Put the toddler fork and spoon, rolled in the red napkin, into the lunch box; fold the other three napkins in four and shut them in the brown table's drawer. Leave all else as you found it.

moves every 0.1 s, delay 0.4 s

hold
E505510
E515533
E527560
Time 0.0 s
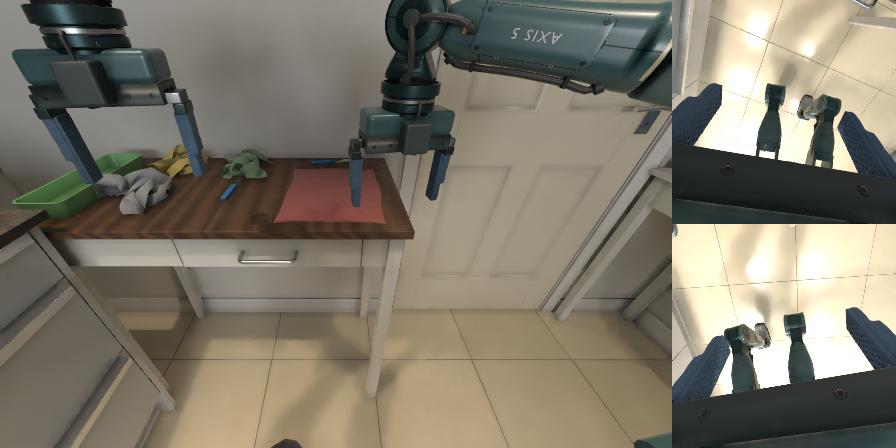C534 R522549340500600501599500516110e587507304 L443535326500600499599500516110e400492266 E491535

E534575
E531568
E520544
hold
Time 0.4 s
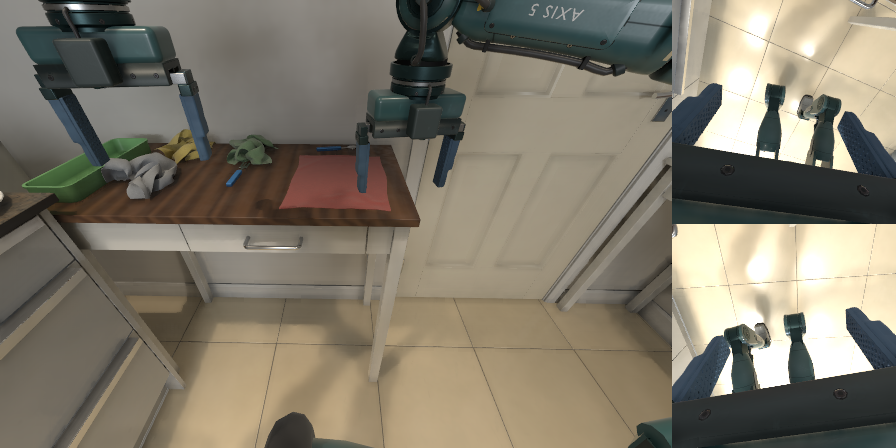C539 R526548340500600501599500512110e590505302 L446533329500600499599500512110e401490270 E493539

hold
hold
hold
hold
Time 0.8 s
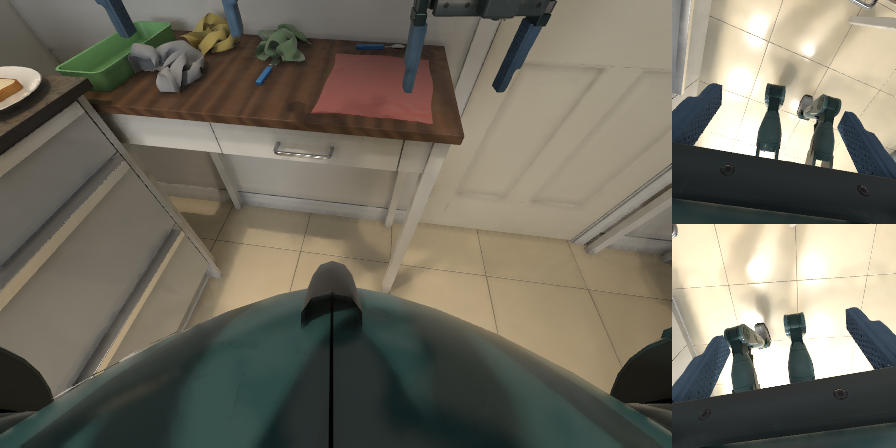C554 R539543339500600501600500501110e598500294 L458528338500600499600500501110e406485285 E500554

hold
R500499500 L500499500
R500495500e500495500 L500495500e500495500
R500487500e500487500 L500487500e500487500
R500479500e500480500 L500479500e500480500
R500475500e499477500 L500475500e501477500
R500474500e499477500 L500474500e501477500
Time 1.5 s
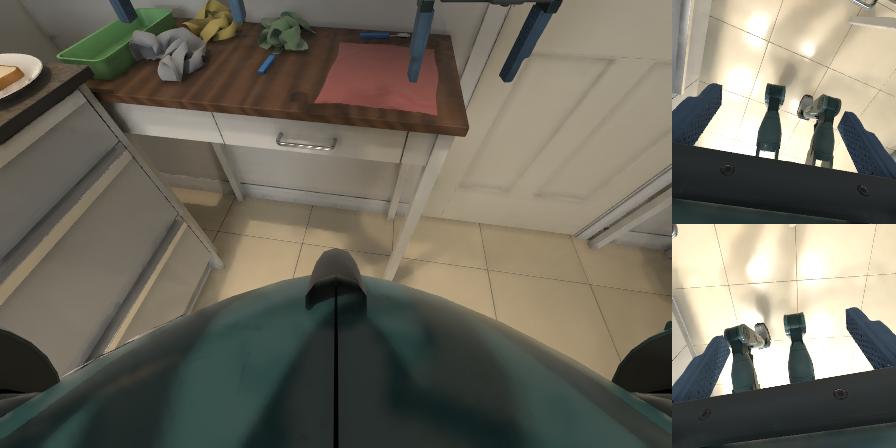C555 R539542339500600501600500500110e598500294 L459528339500600499600500500110e407485285 E500555

R500476500e499478500 L500476500e501478500
R500480500e500479500 L500480500e500480500
R500482500e500480500 L500482500e499480500
R500480500e500480500 L500480500e500480500
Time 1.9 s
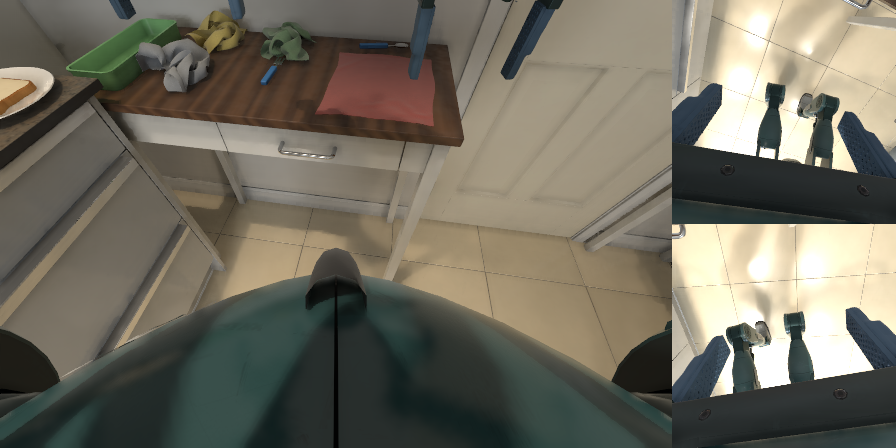C555 R539541339500600501600500500110e598499294 L459527339500600499600500500110e407485285 E500555

R500480500e500480500 L500480500e500480500
R500484500e501481500 L500484500e499481500
R500491500e501487501 L500491500e498486500
hold
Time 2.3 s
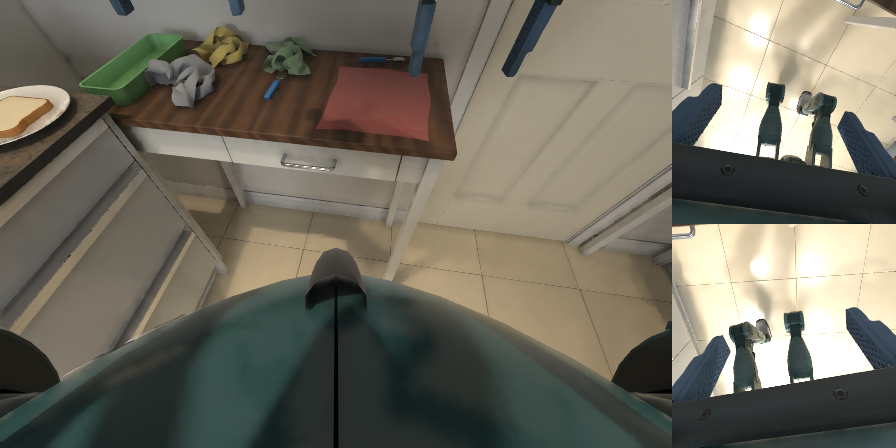C555 R539541339500600501600500500110e598499294 L459527339500600499600500500110e407484285 E500555

hold
L500500500
hold
hold
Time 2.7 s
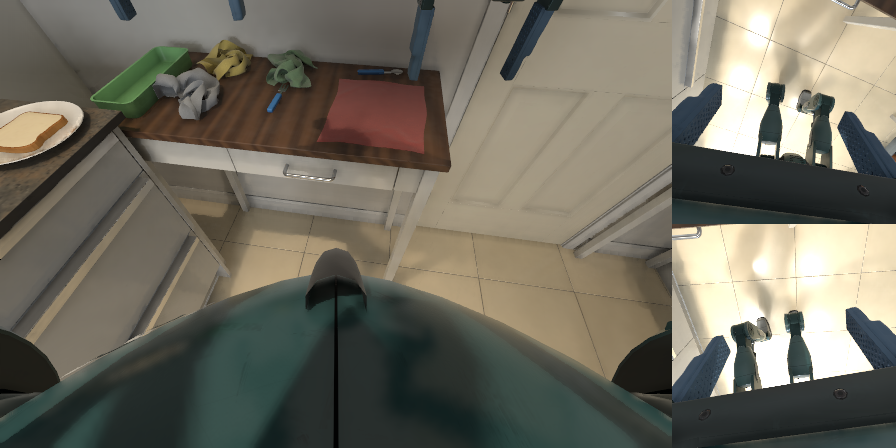C555 R539542339500600501600500500110e598500294 L459528339500600499600500500110e407485286 E500555

B502501499
B510504497
B520509494
B531514491
B540518488
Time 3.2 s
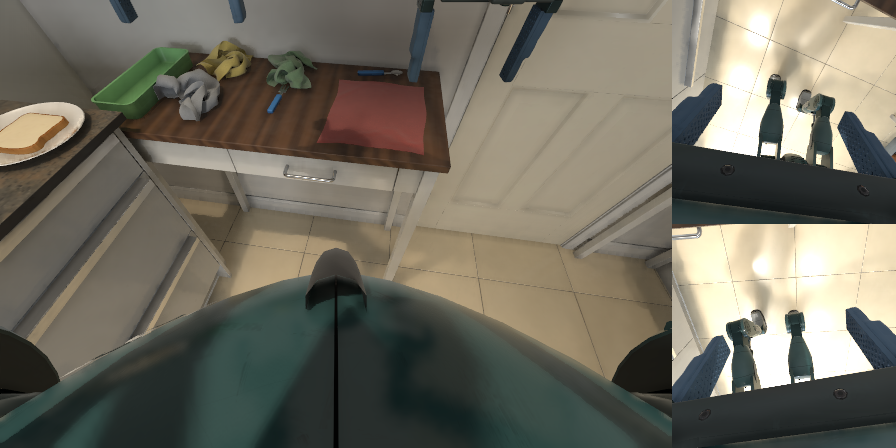C555 R539542339500600501600500500110e598500294 L459528339500600499600500500110e407485285 E500555

B548521485
B553524483
B557526482
B559526481
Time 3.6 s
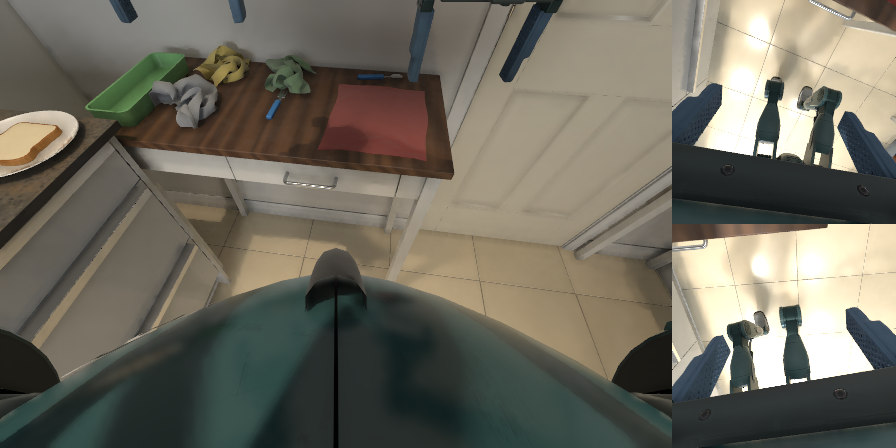C555 R539542339500600501600500500110e598500294 L459528339500600499600500500110e407485286 E500555

B559526481
B557525482
B553523484
B547521486
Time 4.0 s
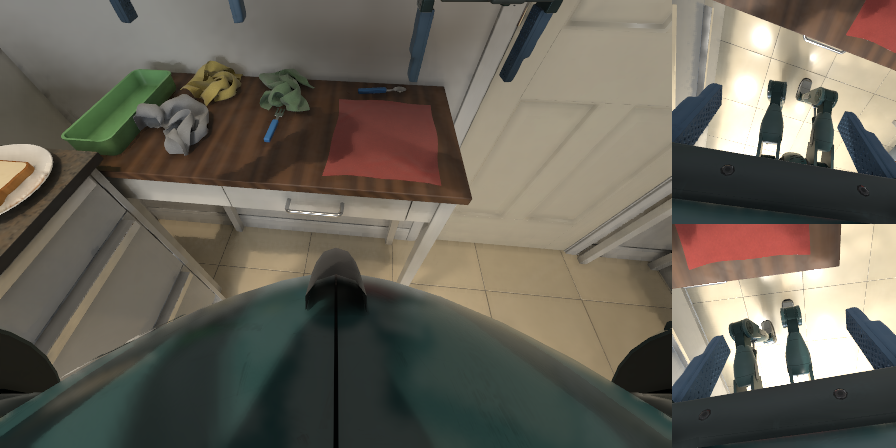C555 R539542339500600501600500500110e598500294 L459528339500600499600500500110e407485286 E500555

B540518488
B531514490
B521509493
B511505496
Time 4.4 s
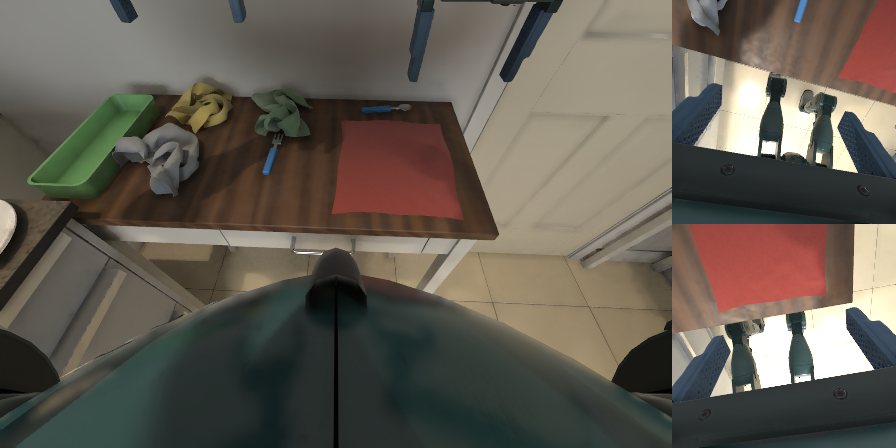C555 R539543339500600501600500500110e599500293 L459528338500600499600500500110e407485285 E500555

hold
hold
hold
hold
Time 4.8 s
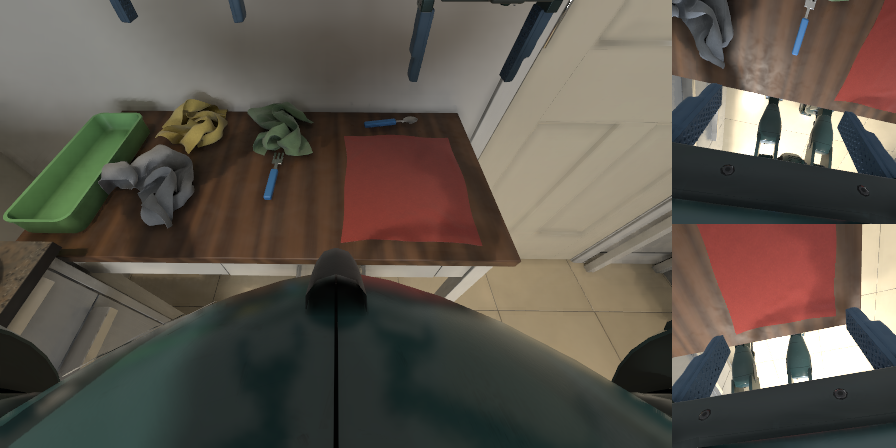C555 R539543339500600501600500500110e599500293 L459528338500600499600500500110e407485285 E500555

hold
hold
hold
E500490
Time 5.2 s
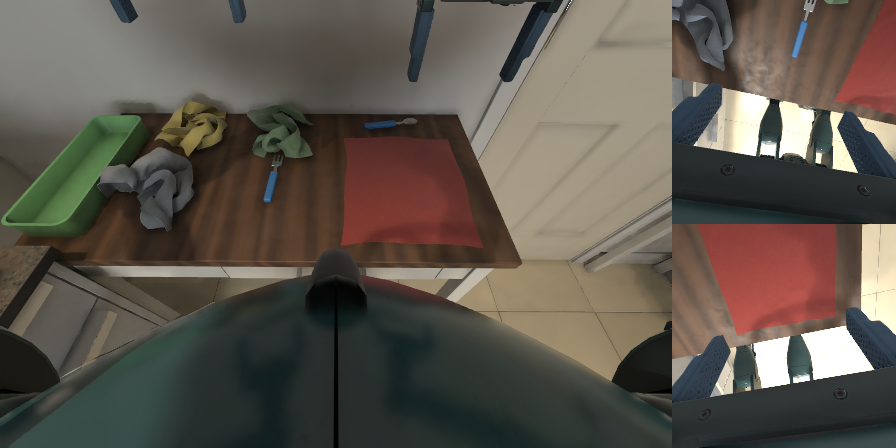C555 R539542339500600501600500500110e598500294 L459528339500600499600500500110e407485286 E500555

E500471
E500451
E500447
E500462
hold
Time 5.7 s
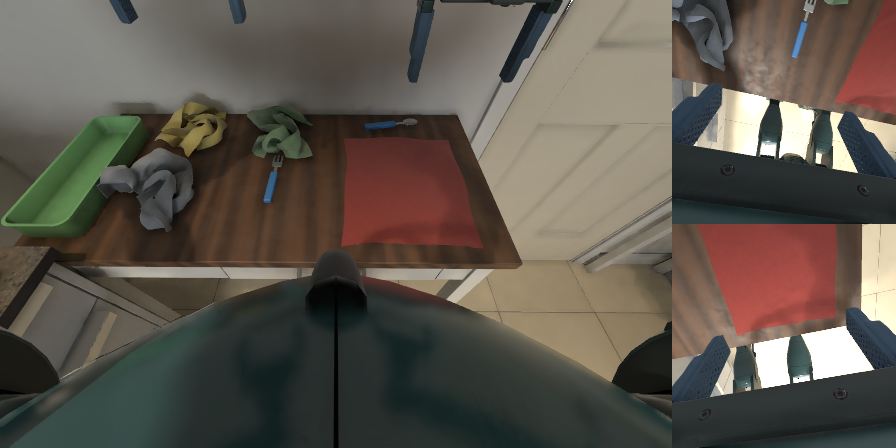C554 R539543339500600501600500500110e598500294 L459528338500600499600500500110e407485285 E500555

hold
hold
hold
hold
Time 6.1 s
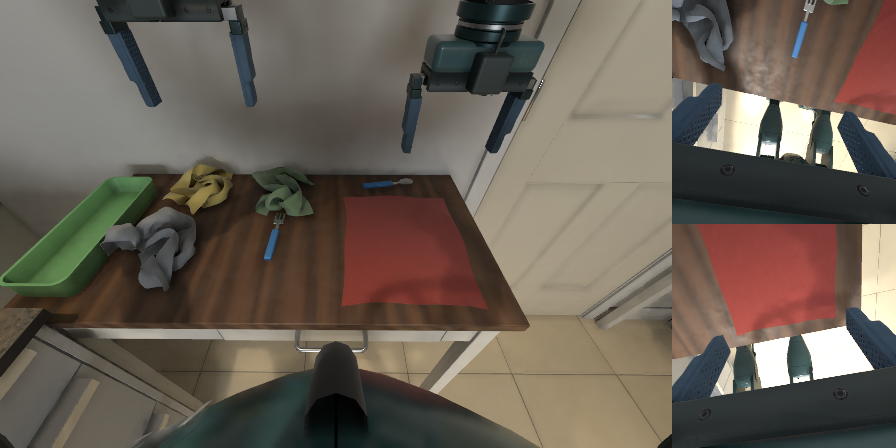C543 R539546336500600501600500500110e598504291 L459532336500600499600500500110e407489283 E500543

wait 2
B506505500
B514511500
B518514500
B514511500
hold
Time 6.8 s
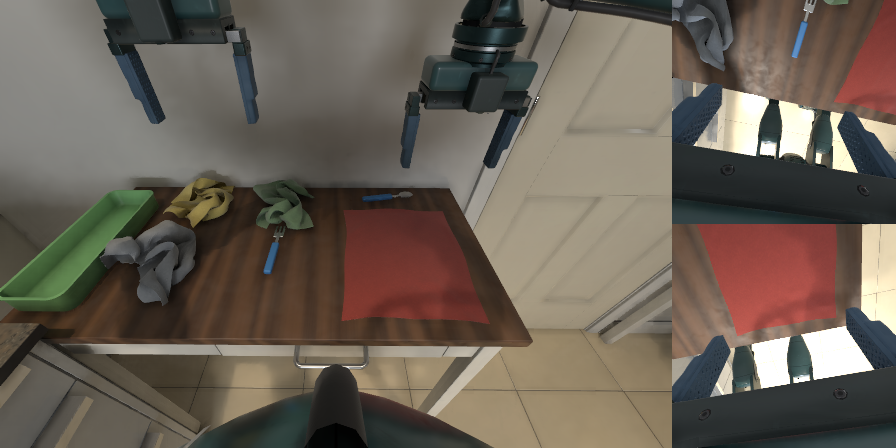C542 R539547336500600501600500500110e598504291 L459532336500600499600500500110e407489283 E500542

hold
hold
hold
hold
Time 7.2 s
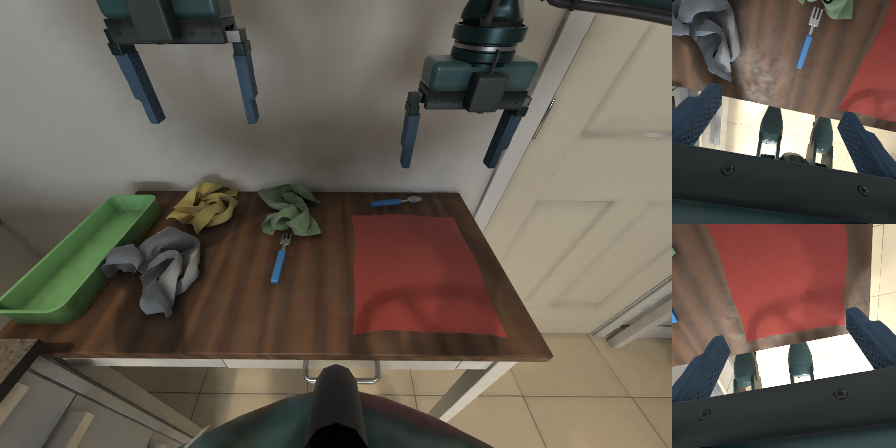C542 R540547336500600501600500500110e599504290 L459533336500600499600500500110e407489282 E500542

hold
hold
R502504500500507500500 L501504501500500500495
R504508500500513500500 L502509501500500500489
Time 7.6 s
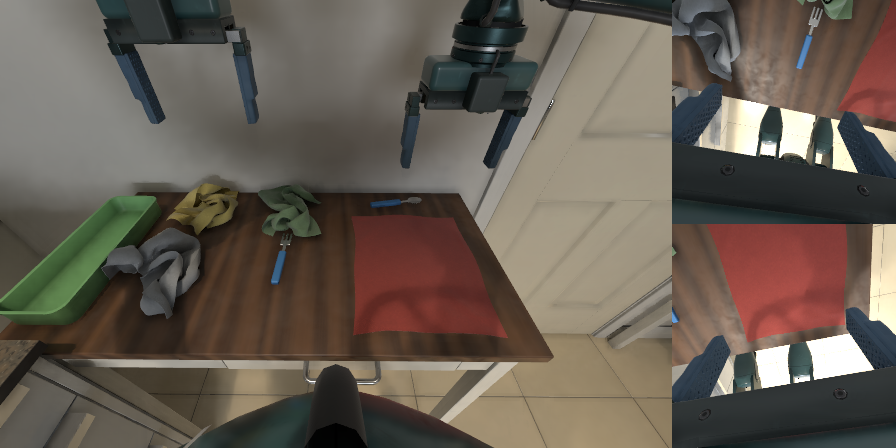C542 R539547336500600501600500500110e598504291 L459532336500600499600500500110e407489283 E500542

R506511501500516500500 L503514501
R506513501500516500500 L503516501500501500494
R507516501500516500500 L503519502
R509518501500516500500 L503521503500500500495
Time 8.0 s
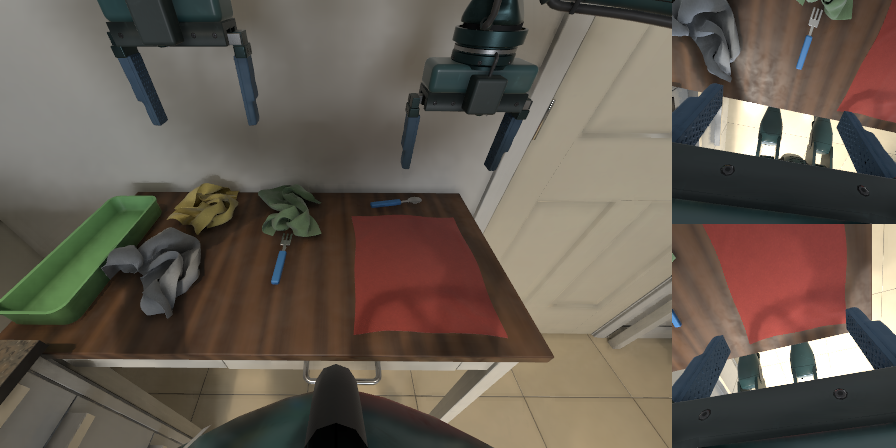C542 R540548336500600501600500493110e599504290 L459533336500600499600500500104e407489283 E500542

R510520501500515500500 L504523503
R511522501500515500500 L505525502500501500494e501505505
R511523501500516500500e508505496 L505526503e501505505
R512524500500516500500 L506528503500500500494e501507507
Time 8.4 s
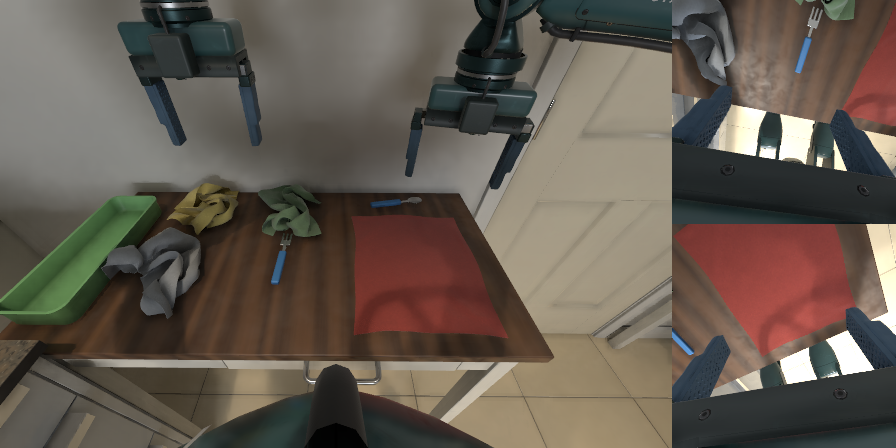C542 R543554336500600501595500469110e601506290 L461541336500600499600500499089e406492285 E500542

R512524501500515500500 L506529503501500500500e502509509
R512525501500516500500 L506530503501501500495e502509508
R512525501500516500500 L506530503e503509509
R513526501500515500500 L506531503500500500494e504510510
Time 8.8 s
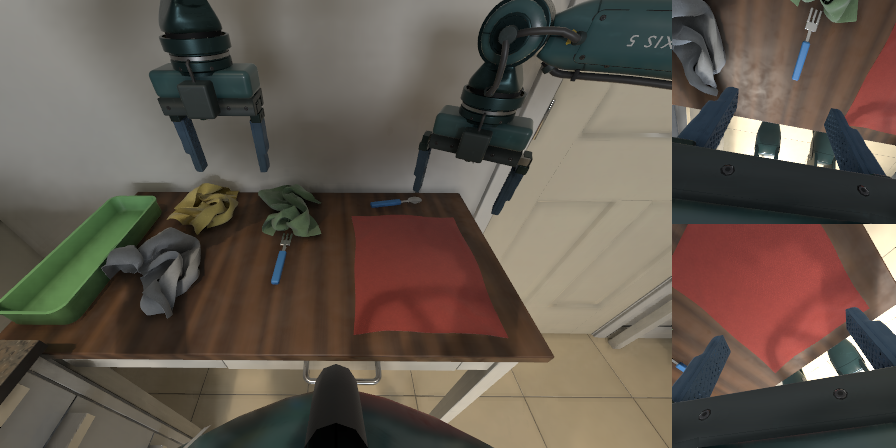C542 R548564337500600501585500447110e605509288 L463552338500600499600500498078e406494287 E500542

R513526501500515500500 L506530504e504510510
R512525501500516500500 L505530503500501500495e504511510
R512525501500516500500 L505529503e505511509
R512524501500515500500 L506528503500500500494e506511509
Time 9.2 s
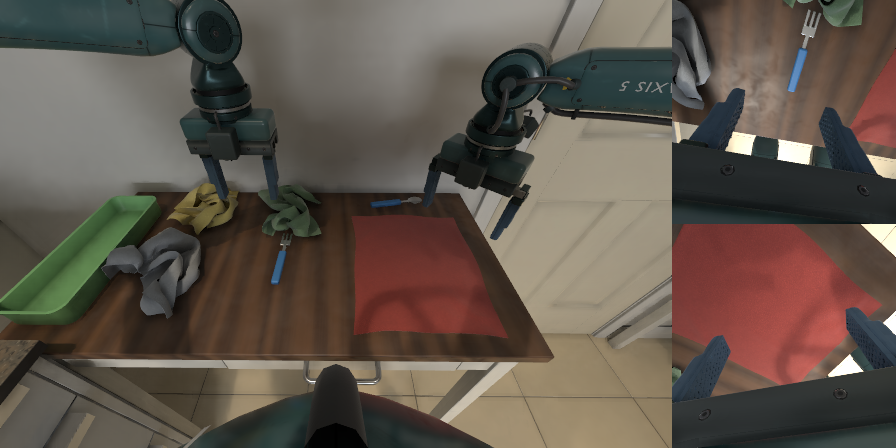C542 R553575337500600501570500428110e608513287 L465566339500600500600500498067e407498291 E500542

R512523501500515500500 L505527503e505510509
R510522501500516500500 L505526503500501500495e505510508
R509520501500516499500 L505524503e505511508
R509518501500516499500 L504521503501500499494e504510507
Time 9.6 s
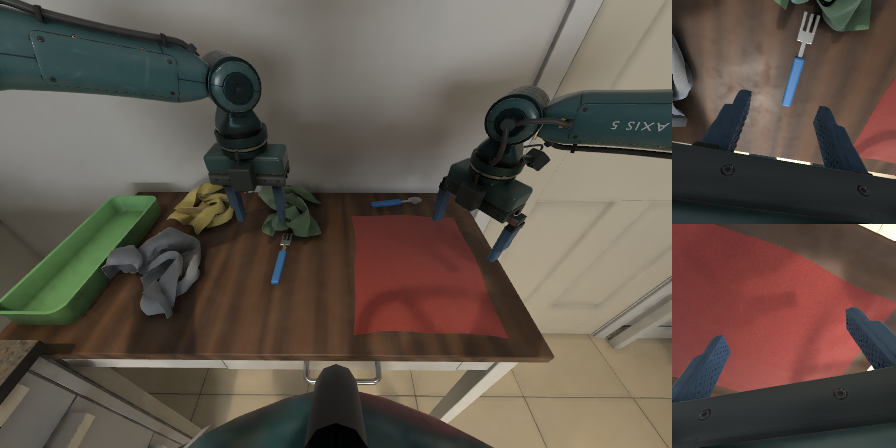C542 R558586338500600500551500414110e611517286 L468579340500600499600500497056e410503296 E500542

R508516501500516500500 L503519502e505507506
R507515501500515500500 L503517501500501500495
R506512501500515500500 L503514501
R505509500500515500500 L502510501
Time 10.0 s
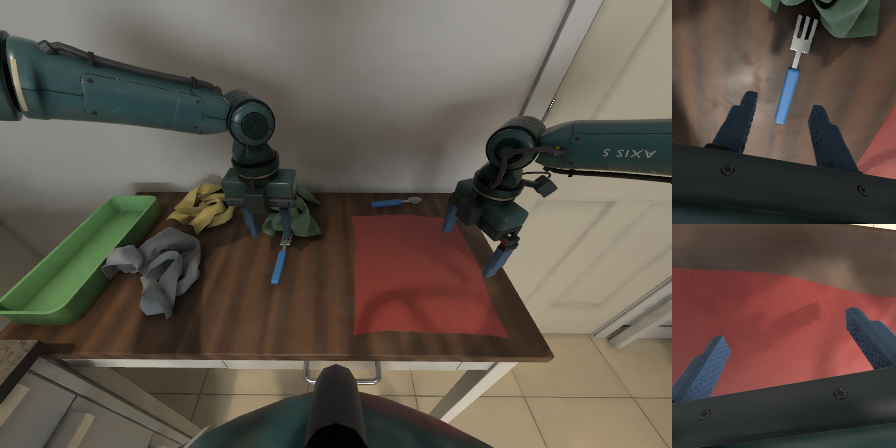C542 R563595338500600500529500404110e613521286 L470590341500600499600500496045e412508300 E500542

R503505499500509500500 L501506501
hold
hold
hold
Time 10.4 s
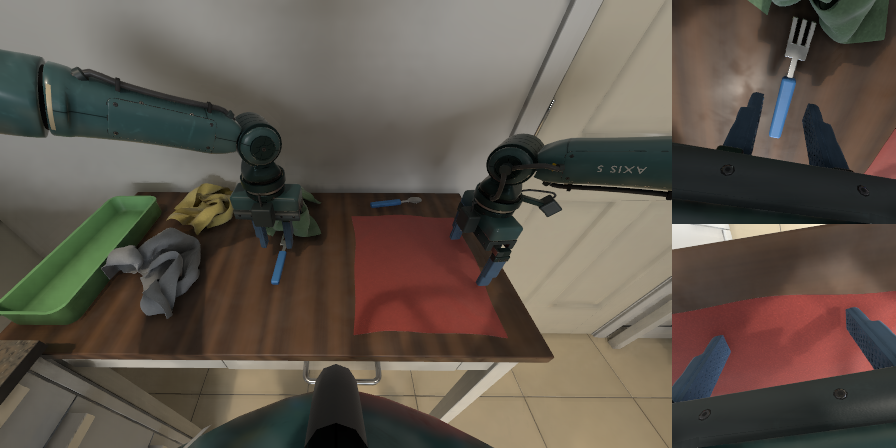C542 R566601339500600500505500400110e613523286 L471597342500600500600500496038e414511302 E500542

hold
R500502501
R500503501
R500505500
R499505500
R499506500
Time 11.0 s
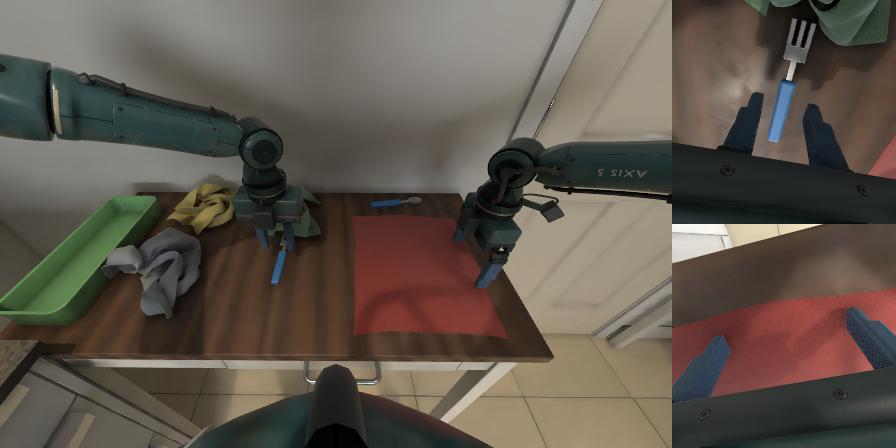C542 R566602339500600500500500400110e614524286 L472598342500600500600500496038e415512303 E500542

R500506500
R500506500
R500500500
hold
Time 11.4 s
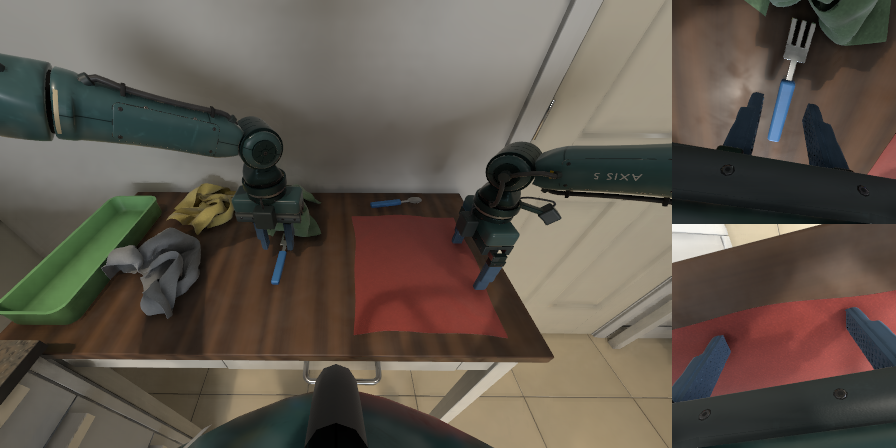C542 R566604339500600500500500400110e614525286 L472598342500600500600500496038e415512303 E500542

hold
R500500499
hold
hold
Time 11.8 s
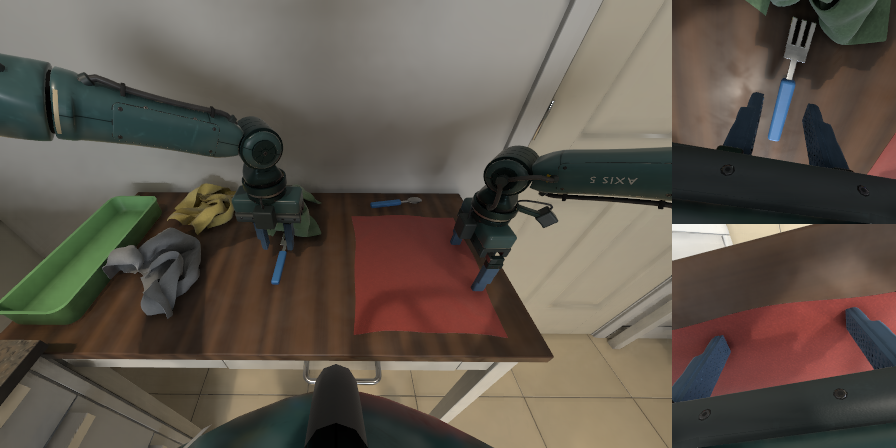C542 R566605339500600500500500400110e614525287 L472598342500600500600500496038e415512303 E500542

hold
R502500499
R504501500
R507501500
R508501500
R509501500
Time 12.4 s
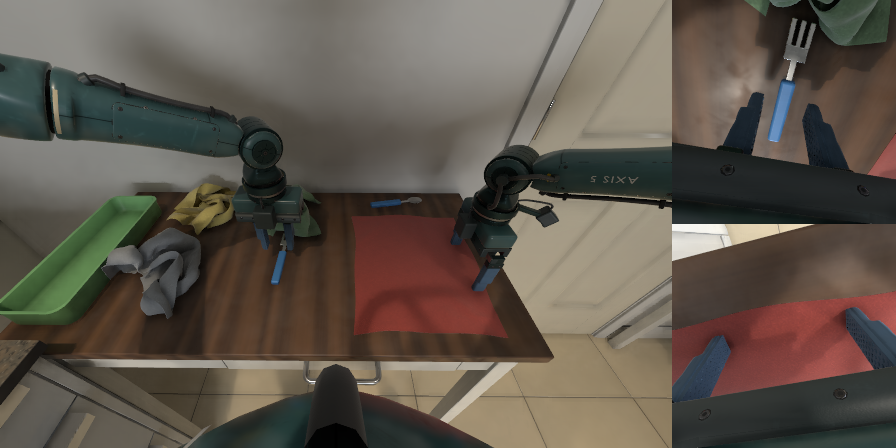C542 R566605339500600500500500400110e614525287 L472598342500600500600500496038e415512302 E500542

R510501500
R511501500
R510501500
R509501500
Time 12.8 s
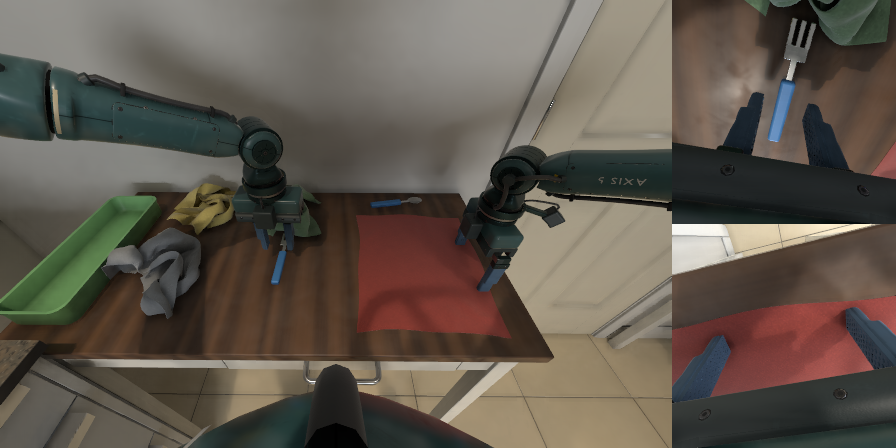C542 R569605339500600500501500400110e615526285 L472598342500600500600500496038e415512303 E500542

R509501500
R508501500
R506501500
hold
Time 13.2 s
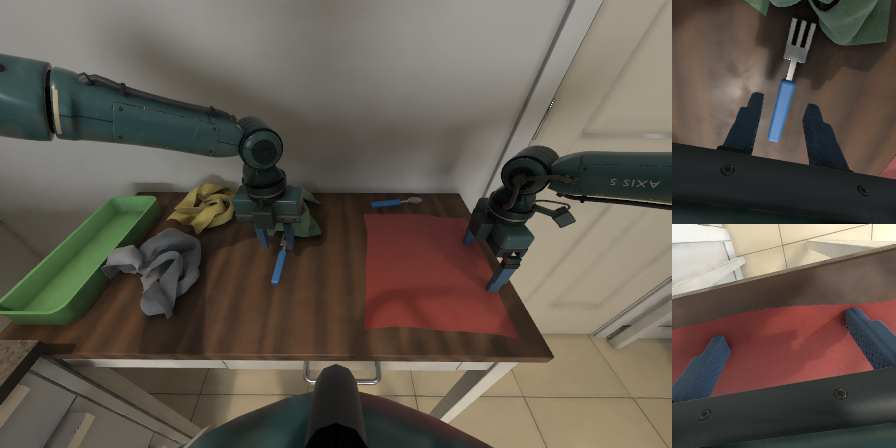C542 R573605339500600500501500400110e617526283 L472598342500600500600500496038e415512303 E500542

hold
hold
R498496503500501500497 L500501500
R495490506500501500493 L501502499
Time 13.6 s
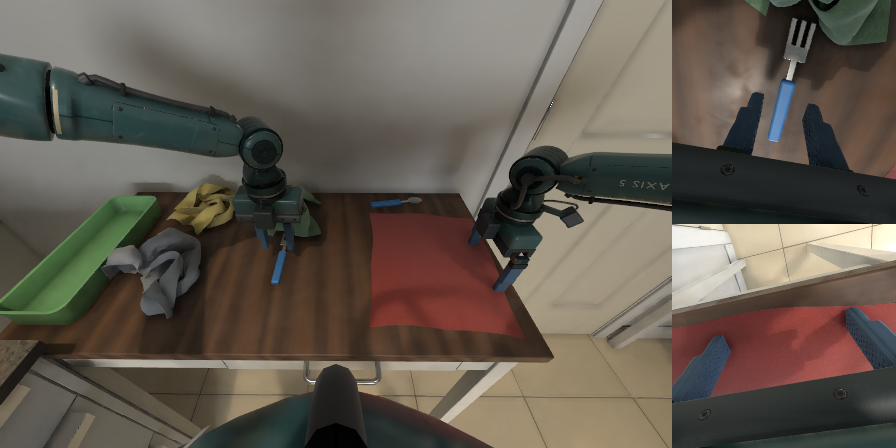C542 R576605339500600500501500400110e618527281 L472598342500600500600500496038e415512303 E500542

R491483509 L501504499
R489481511500500500497 L501505499
R488483513 L501505499
R488487514500499500489 L500504499
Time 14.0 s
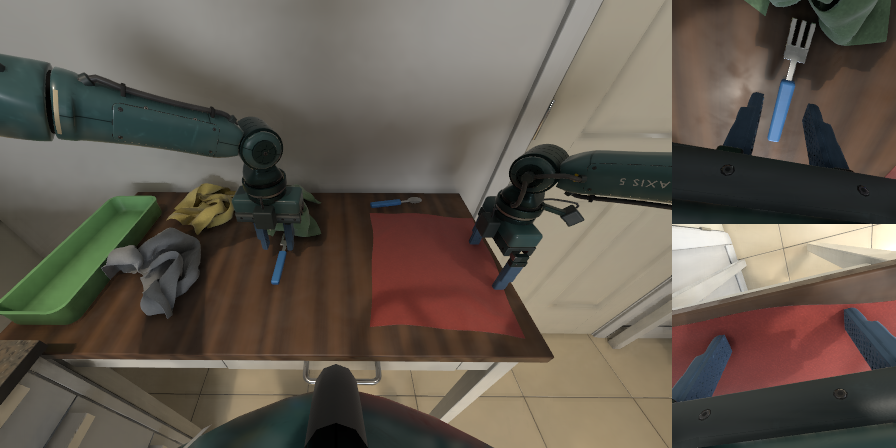C542 R576604340500600500500500400103e618527281 L472598342500600500600500496038e415512303 E500542

R484493519501498500500 L500504499
R480499525503497500486 L500503499
R476502530504497500500 L500503499
R473502534504497501486 L500503500500500500497
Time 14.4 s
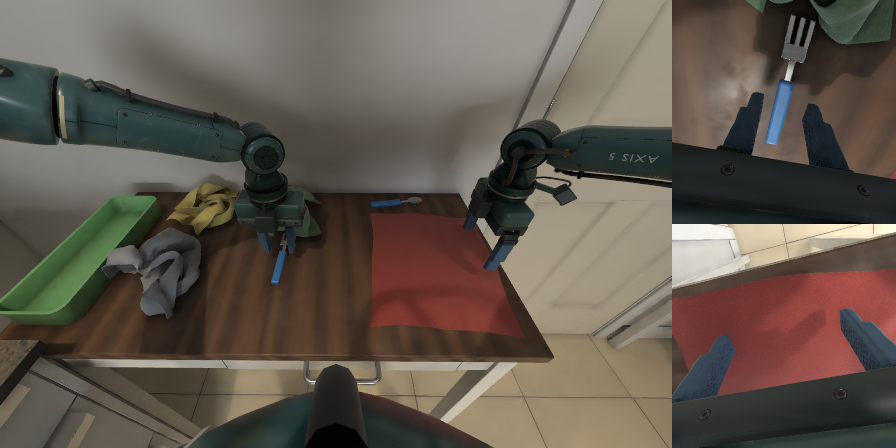C542 R571597345500600500500500400096e615524285 L472600341500600500600500496038e415513303 E500542

R470502537504497501500e466503526 L500503500
R469502538504497500486e463503524 L500503500
R469502538505496500500 L500503499
R471503537504496500486 L500503499
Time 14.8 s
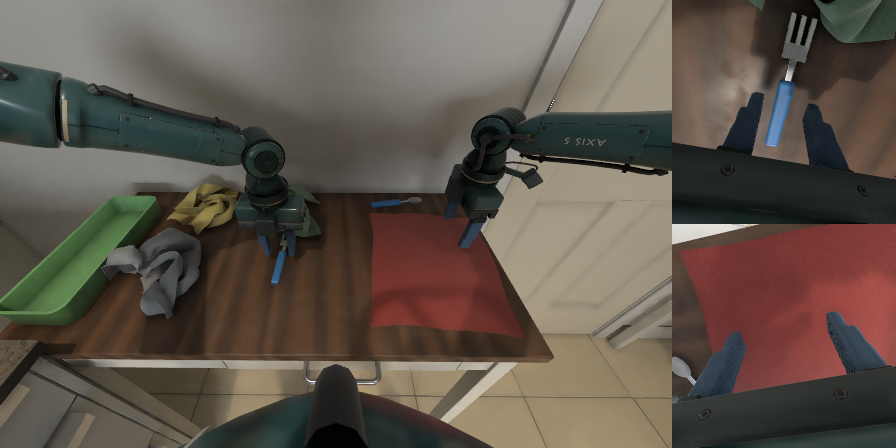C542 R562596356500600504504504400073e606524293 L472601341500600500600500496038e415513303 E500542

R473502534504497500500 L500502500
R476502531505497500486 L500502500
R481501525505496501500
R486501519504497501500 L500501499
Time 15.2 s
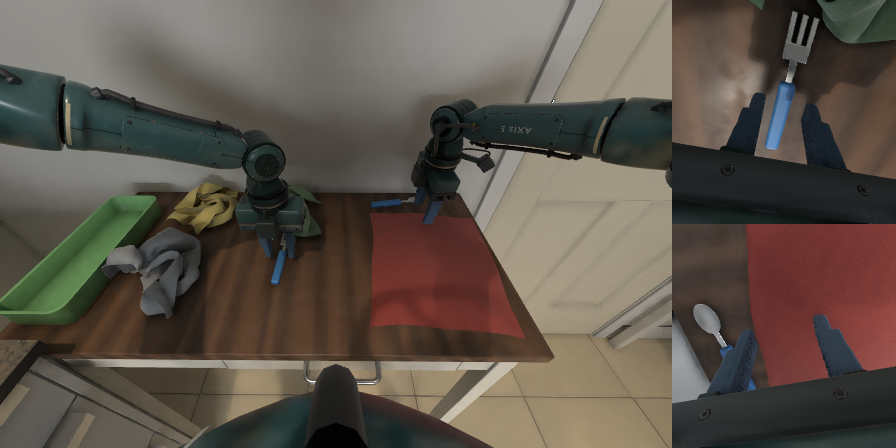C542 R548597372499600510509510401050e590526304 L472602341500600500600500496035e415514304 E500542

R492500511503498500500
L500501500
hold
hold
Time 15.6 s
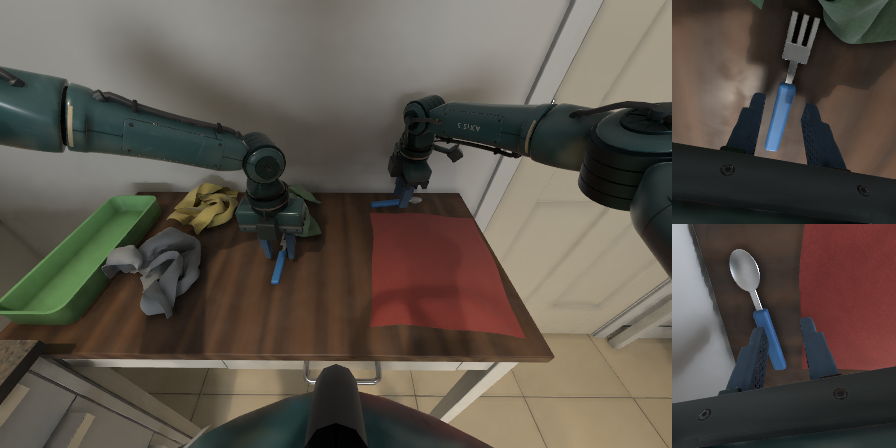C542 R539597385497599515514515402032e575531310 L472603341500600500600500496035e415514304 E500542

hold
R500501501
R500503502 L500501500
R499504503
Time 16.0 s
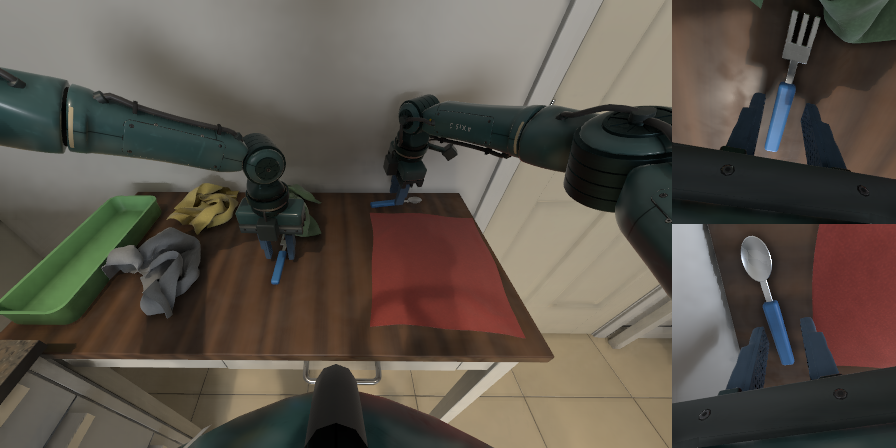C542 R537597386497599517515517403032e572532311 L472603341500600500600500496035e415515304 E500542

R499504504 L500502500
R499504503 L500502499e497506501
R500505503 L500502499e495508501
R499505503 L500502500e497506501
R499505503 L500502500e500503501
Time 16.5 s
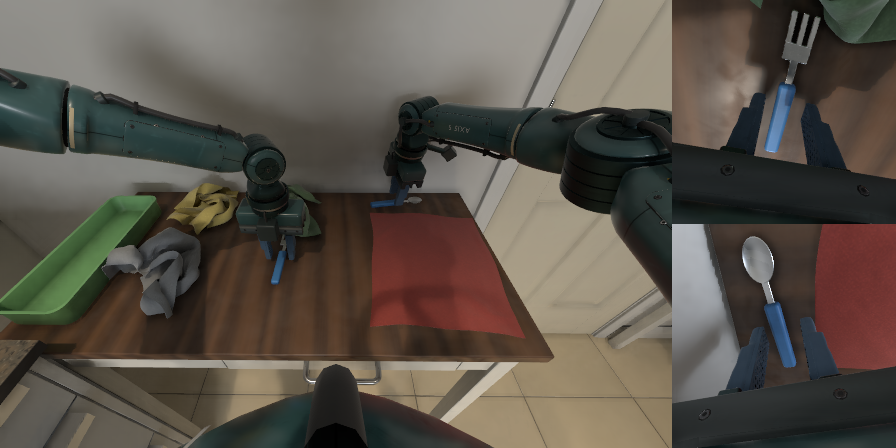C542 R537598387497599517515517403032e571533311 L472604341500600500600500496035e415515304 E500542

R500505503 L499502500e499502500
R500505502 L500502500
R500505500 L500502500
R500505500 L500502500
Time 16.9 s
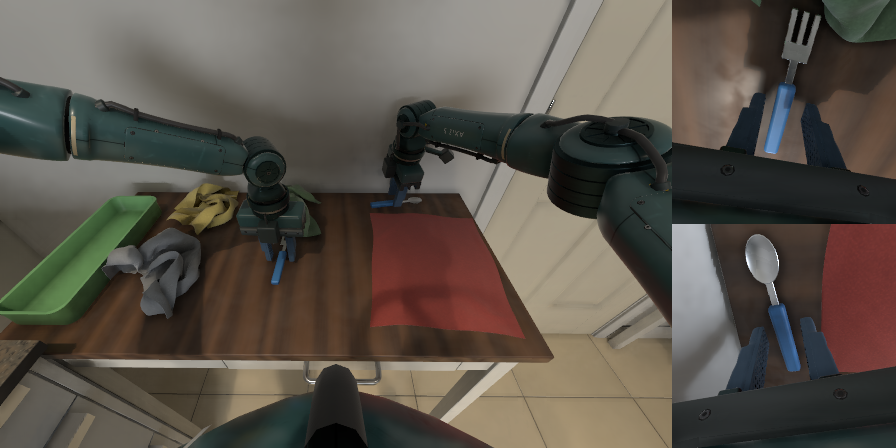C542 R537601389497599517515517403032e569535312 L472605340500600500600500496035e414517304 E500542

R501505500 L500502500
R500504501
R500503501 L500501500
hold
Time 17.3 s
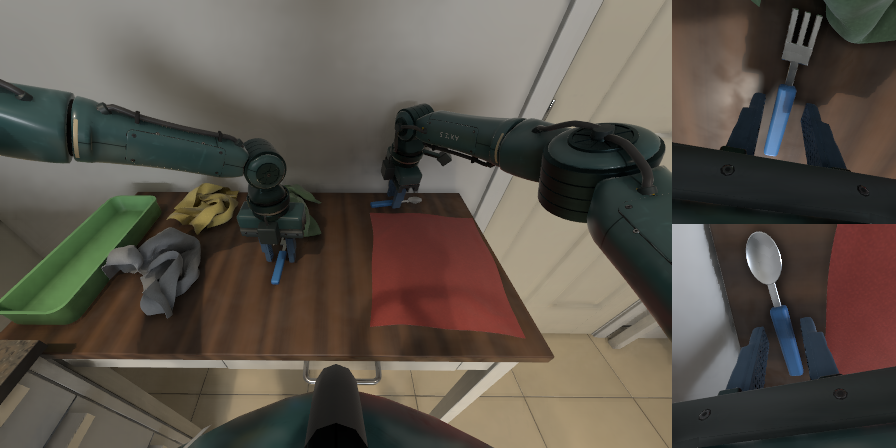C542 R537603389497599517515517403032e568536312 L472605340500600500600500496035e414518304 E500542

hold
R499501500500500500496 L500500500500500500496
hold
R500501500 L500500500500500500496
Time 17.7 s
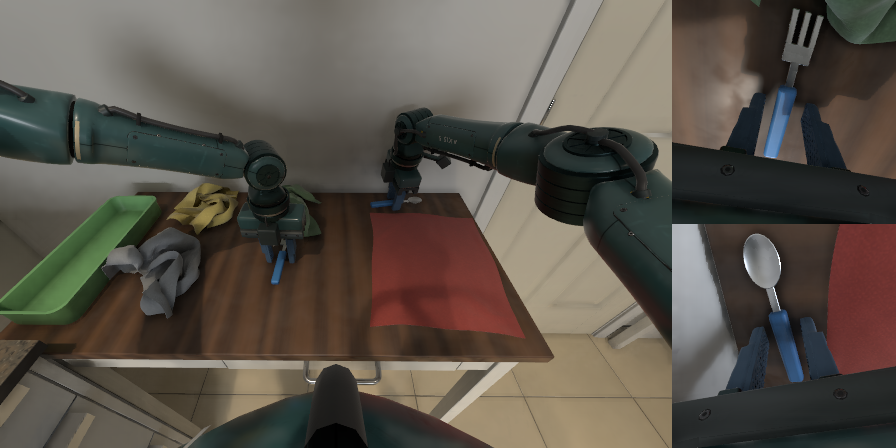C542 R537604390497599517515517403032e567538312 L472606341500600500600500496035e414518305 E500542

L500500501500500500496
hold
R500501500500500500496 L500500500500500500496
hold
